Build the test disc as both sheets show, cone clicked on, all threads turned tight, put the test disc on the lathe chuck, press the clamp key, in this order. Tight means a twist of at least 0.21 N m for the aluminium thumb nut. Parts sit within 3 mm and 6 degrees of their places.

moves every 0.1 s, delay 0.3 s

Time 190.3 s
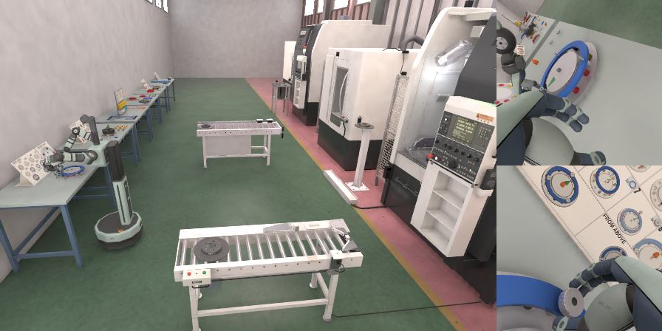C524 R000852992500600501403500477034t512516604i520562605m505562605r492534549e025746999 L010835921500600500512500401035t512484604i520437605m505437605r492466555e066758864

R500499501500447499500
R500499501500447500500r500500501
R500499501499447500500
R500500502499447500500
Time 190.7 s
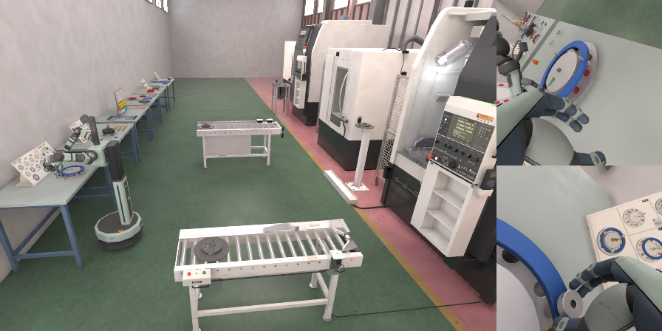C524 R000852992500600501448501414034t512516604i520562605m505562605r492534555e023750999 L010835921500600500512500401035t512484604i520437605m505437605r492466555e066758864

R501500502500447500500
R501499501500449499500
R501499501501451499500e492561479
R501500503501458500500
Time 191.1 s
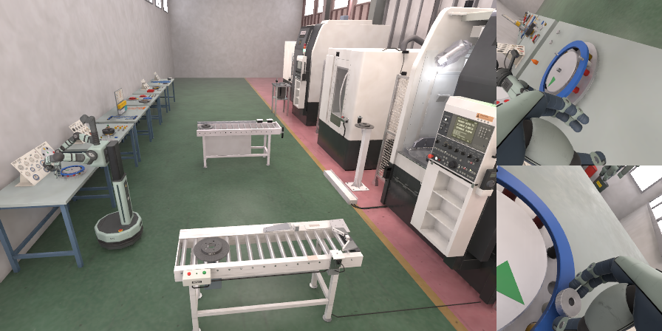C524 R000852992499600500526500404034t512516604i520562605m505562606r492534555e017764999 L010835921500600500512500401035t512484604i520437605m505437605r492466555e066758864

R503499501500467499500
R504499501500481499500
Ri499499500
hold
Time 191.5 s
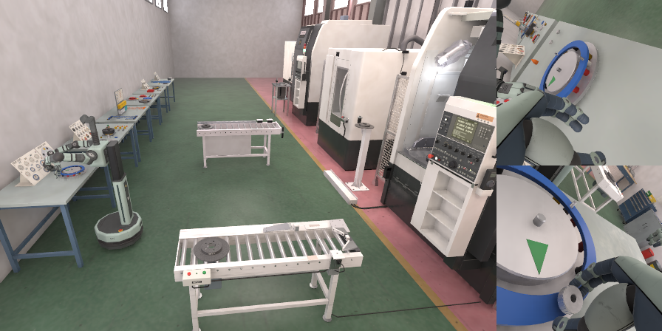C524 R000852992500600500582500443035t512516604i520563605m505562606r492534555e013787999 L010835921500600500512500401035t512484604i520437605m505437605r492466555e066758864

hold
R503498500500501501500t500501500i500498500m500498500
R504498499500502501500t500505500i500495500m500494500
R503498500500502500500t500508500i500495500
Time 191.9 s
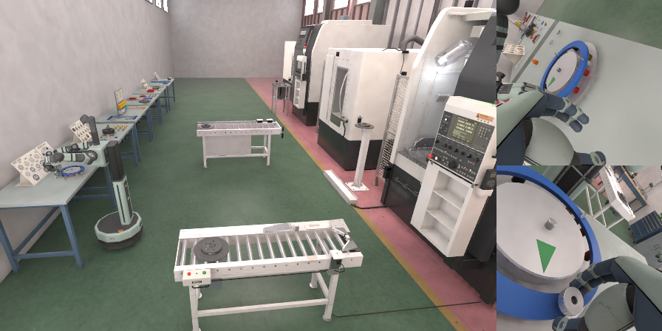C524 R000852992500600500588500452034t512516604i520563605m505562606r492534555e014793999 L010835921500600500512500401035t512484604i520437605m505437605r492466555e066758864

R503499502500502500500t500505500i500494500m500494500
Rt500504500i500500499m500499499
R502499502500503500500t501504499i500496499m500496498
R501499502500512500500t502513497i499492498m500492497r500500498
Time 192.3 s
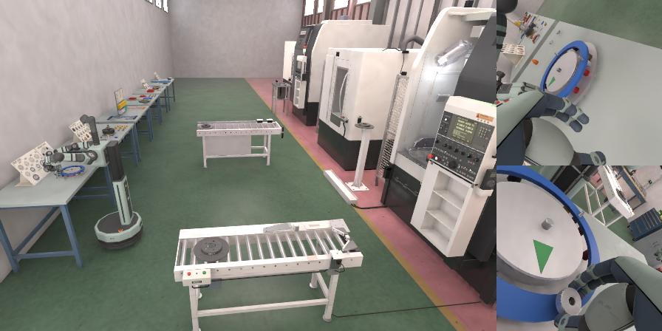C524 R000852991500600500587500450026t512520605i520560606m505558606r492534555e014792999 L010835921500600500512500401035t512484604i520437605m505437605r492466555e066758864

R502499501500523501500t503521493i499488497m499488495
R503499501500537501500t503521493i498487497r500500497
R503499500499547500500t503522493i498487497m499488496
R503499500499553500500m500490497r500500498
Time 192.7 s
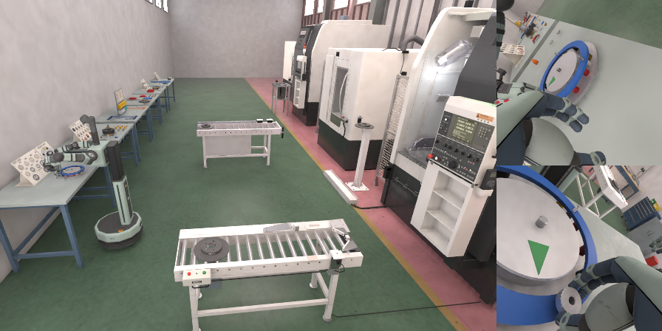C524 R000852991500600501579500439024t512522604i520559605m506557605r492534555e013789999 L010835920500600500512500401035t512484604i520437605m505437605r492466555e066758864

R503499500500556500500r500500498e513447507
R503500500500557500500t503523492r500500498
R503500500500558500500
R503500500500559500500t505523492r500500498
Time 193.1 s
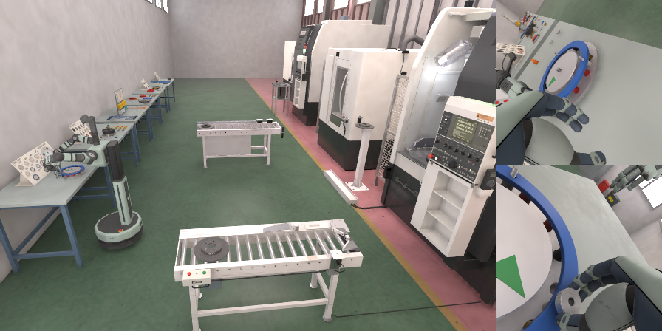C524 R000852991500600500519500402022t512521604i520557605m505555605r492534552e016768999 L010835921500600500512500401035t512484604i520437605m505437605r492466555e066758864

R503500499500559500500
R503500499501558500500
R503501499501557500500r500501498
R503501499501556501500
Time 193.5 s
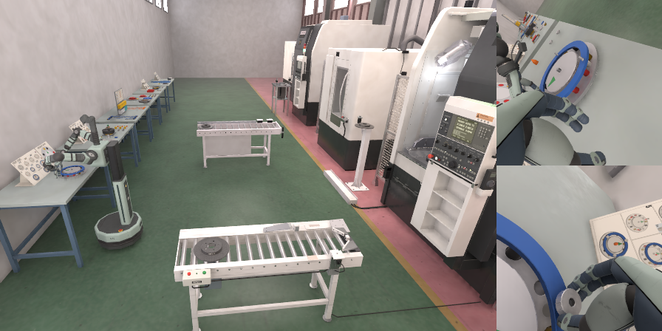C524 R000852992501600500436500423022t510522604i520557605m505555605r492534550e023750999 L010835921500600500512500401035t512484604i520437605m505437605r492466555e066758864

R503500499501556501500
R502500499500557500500
R502500499500559500500t506522492r500501499
R502500499500554501500e494532469
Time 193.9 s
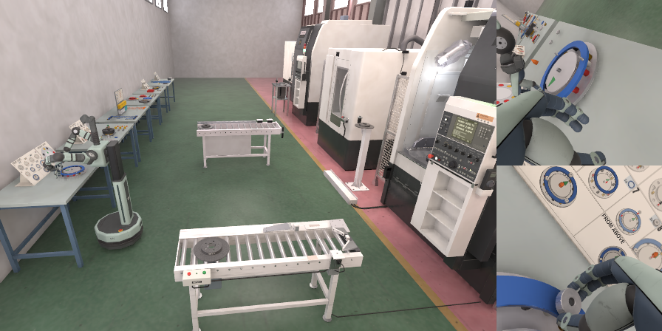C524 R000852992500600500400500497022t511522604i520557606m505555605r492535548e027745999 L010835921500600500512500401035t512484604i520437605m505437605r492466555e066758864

R502500499500544501500e492532481
R502500500500530500500
R502500500500514500500
R502500500500504500500
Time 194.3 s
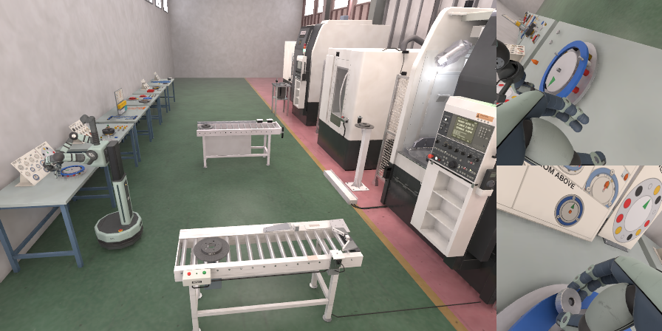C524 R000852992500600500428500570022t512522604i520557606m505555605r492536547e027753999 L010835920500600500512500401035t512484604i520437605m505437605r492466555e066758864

R501500500
hold
hold
R501500500500499500500t502512497i499493498m500495498
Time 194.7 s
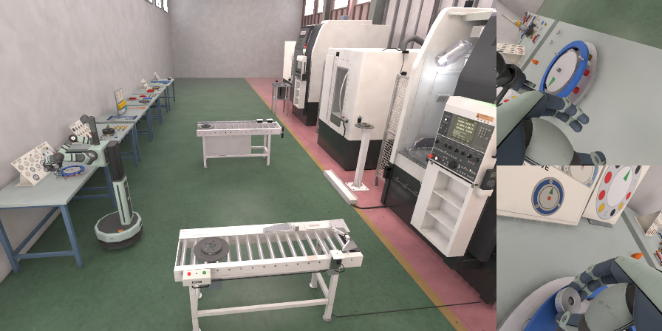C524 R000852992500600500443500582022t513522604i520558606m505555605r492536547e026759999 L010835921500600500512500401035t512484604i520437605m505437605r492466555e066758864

R501500500500498500500t500499500i500499500m500499500
R501500500500498500500i500501500m500501500
R501500500500496500500
R501500500499489500500t501500500i500501500m500501500
R500499501499480500500t500499500i500501500m500501500
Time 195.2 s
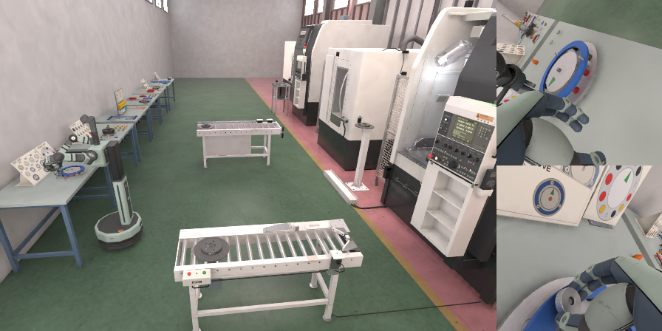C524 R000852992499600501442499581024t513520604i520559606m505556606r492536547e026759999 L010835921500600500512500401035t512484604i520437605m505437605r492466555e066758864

R500499501500467499500t500495500i500504500m500505500
R500500501500455500500m500506499r500499504
R501500501500450500500t500497500i500502499m501505499r500498506
R501499501500448500500m501502499r500498507
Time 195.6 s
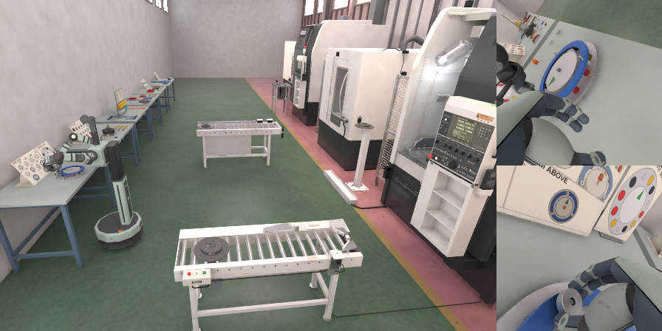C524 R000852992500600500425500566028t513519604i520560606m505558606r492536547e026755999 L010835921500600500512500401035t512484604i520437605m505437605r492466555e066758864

R500499501499447500500
R500499501499447500500m500499500r500500503
R500499501499447500500
R500499501500447500500
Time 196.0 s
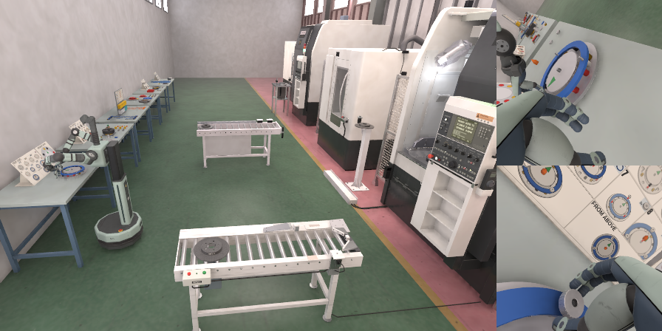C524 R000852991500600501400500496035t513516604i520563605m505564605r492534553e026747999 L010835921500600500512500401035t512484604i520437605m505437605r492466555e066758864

R500500502500447500500r500500501
R500500501499447499500
R500500501500447499500
R500499502500447500500
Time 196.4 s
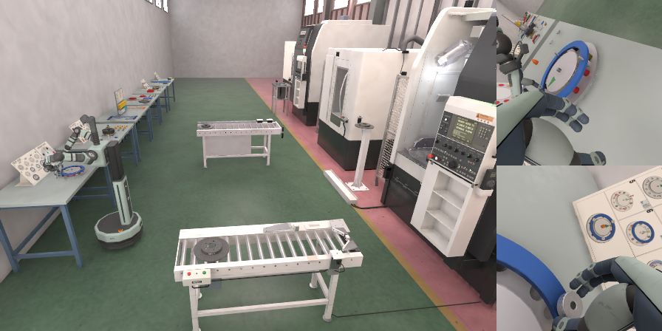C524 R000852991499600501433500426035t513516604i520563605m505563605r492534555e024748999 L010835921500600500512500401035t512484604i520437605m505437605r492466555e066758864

R501499502500447500500
R501500501500448499500
R501500500500449499500
R501500502500451500500e492561482
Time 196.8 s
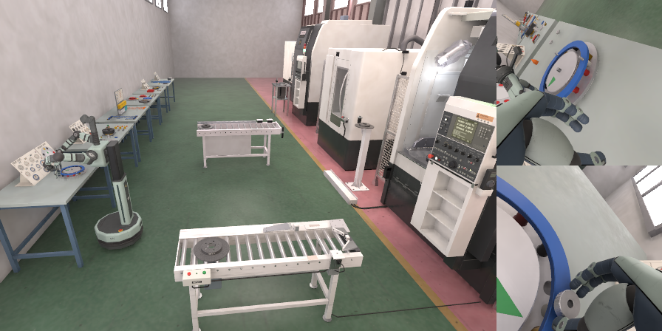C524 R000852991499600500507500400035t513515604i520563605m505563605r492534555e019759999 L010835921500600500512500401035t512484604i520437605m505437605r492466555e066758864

R501500503501458500500
R502498502501467499500
R504498501500481499500
R504498500
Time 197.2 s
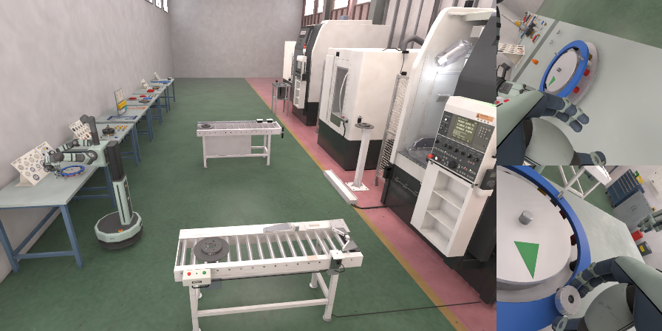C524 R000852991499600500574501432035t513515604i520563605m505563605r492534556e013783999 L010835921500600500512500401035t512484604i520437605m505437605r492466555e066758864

hold
hold
R503499502t500501500
R504499503500502500500t500504500i500496500m500496500e499493505
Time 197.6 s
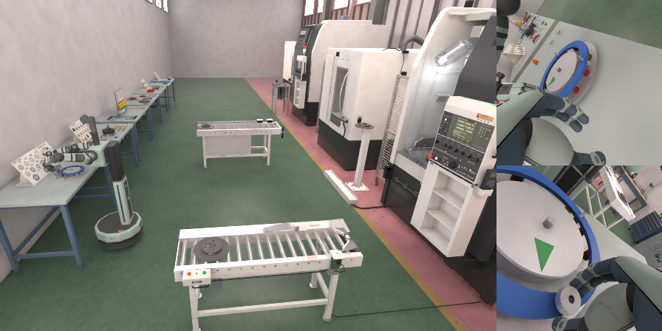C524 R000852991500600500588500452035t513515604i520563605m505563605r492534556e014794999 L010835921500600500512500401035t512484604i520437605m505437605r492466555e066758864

Rt500508500i500492500m500492500e499490505
R503499502500502501500
Rt500504500i499500500m500500499r500500499
R502500502500503500500t501510497i499497499m500497498r500500498
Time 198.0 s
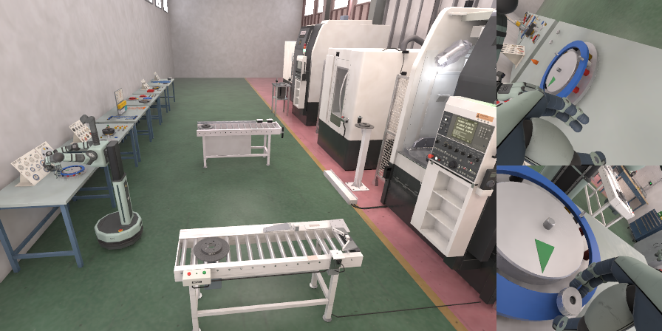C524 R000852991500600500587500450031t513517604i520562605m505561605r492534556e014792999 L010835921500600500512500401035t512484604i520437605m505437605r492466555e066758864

R501500502500512500500t502518494i498493498m500493497r500500497
R502499501500524500500t502518494i499491498
R503499501500538501500t502519494i499487497m499489497r500500498
R503499500500549501500m499489497r500500498
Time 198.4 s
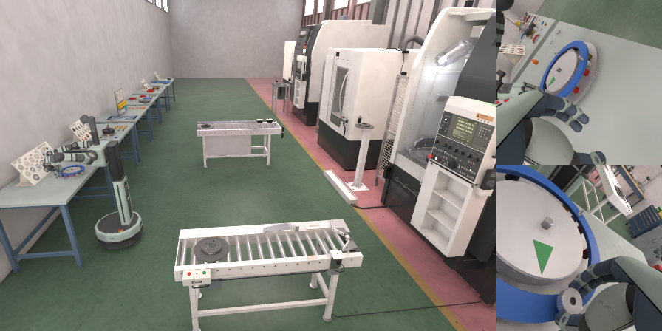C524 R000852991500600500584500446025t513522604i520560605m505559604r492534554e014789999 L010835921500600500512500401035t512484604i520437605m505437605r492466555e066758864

R503499500499555500500r500500498
R502499500499558500500i498489497r500500498
R502500500500559500500t503521493r500500498
R502500499500558501500e514468507
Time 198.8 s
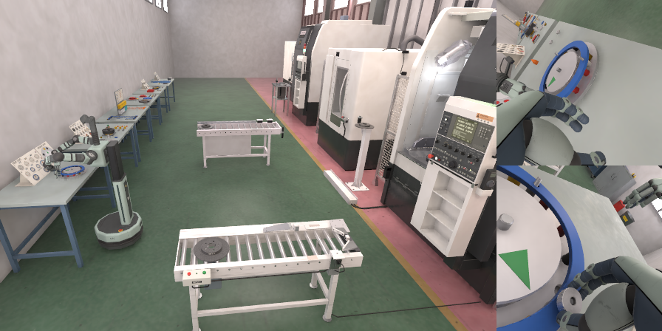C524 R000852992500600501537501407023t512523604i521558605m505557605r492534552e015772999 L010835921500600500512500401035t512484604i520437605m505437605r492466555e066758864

R502500499500558501500r500501498
R502500499500558500500
R502500499501557500500
R502501500501557500500
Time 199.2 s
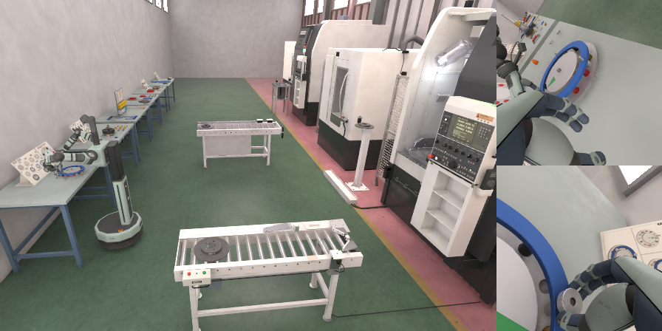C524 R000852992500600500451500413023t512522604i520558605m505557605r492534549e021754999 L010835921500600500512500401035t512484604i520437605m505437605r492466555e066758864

R501501500501556501500r500501499
R501500500501556501500
R501500501500558500500
R501500501500559500500
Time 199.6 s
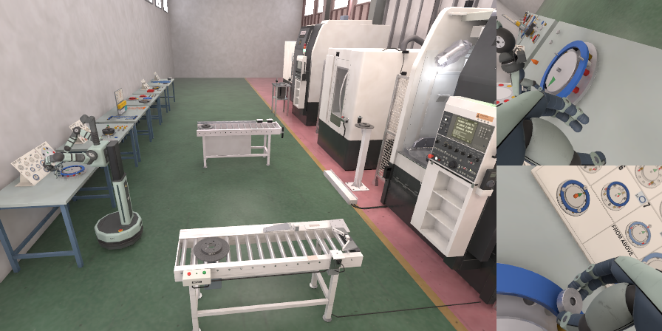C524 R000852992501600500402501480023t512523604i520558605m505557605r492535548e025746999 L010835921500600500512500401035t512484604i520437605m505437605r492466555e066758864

R501500501500552501500
R502500502500542501500
R502500502500526500500
R502500502500511500500
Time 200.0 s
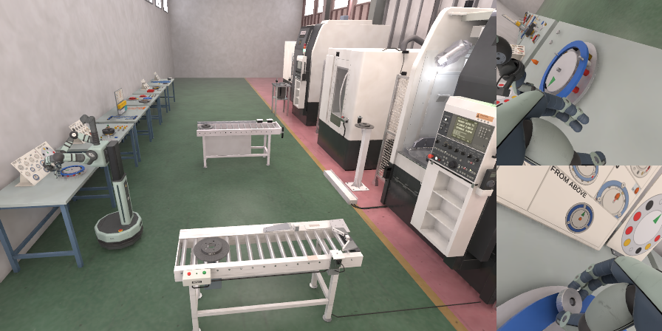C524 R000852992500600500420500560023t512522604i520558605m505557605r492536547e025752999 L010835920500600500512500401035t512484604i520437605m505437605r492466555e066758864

hold
hold
R501500502500498499500t503519494i499491498m500493498
R501500502500497499500t501509498i499496499m500497499
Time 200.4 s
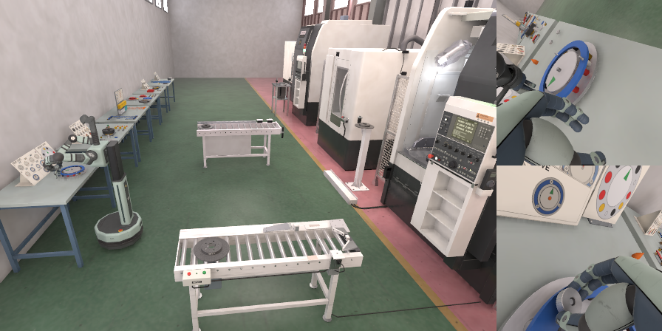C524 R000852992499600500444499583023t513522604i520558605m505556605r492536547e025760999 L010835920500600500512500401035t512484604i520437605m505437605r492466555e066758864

Rt499500500i499500500m500501500
R501500502500496500500t499500500i500501500
R501500501500489500500t499500500m500501500
R501501501500479500500t500500499i500501500m500501500
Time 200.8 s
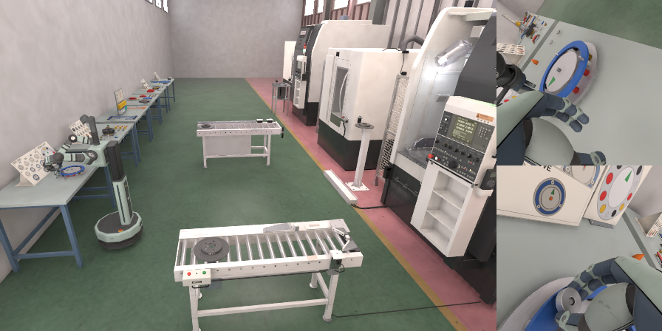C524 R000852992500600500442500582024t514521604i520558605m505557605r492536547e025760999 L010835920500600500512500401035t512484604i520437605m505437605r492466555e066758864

R500500501500466499500t500499499i500502500m500502500
R500500501500455499500t500497499i500504500m500504500
R501500500499449500500i500503500m500503500e499481540
R501500500499447500500i500501500
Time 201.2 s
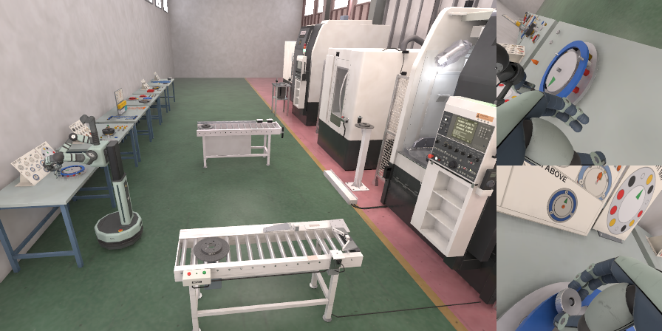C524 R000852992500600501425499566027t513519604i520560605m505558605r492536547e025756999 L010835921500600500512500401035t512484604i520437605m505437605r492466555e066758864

R501499500499447500500t500499501m500501500r500499503
R501499500499447500500r500498505
R500499500499446500500m501501500r500498505
R500499500499446500500r500499505
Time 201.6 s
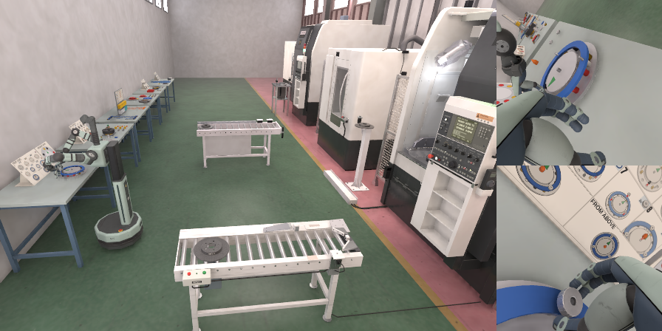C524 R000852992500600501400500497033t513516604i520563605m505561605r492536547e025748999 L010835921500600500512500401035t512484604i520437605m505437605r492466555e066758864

R500499500499446500500
R500499500499446500500
R500499500499447500500r500500501
R500499501500447500500
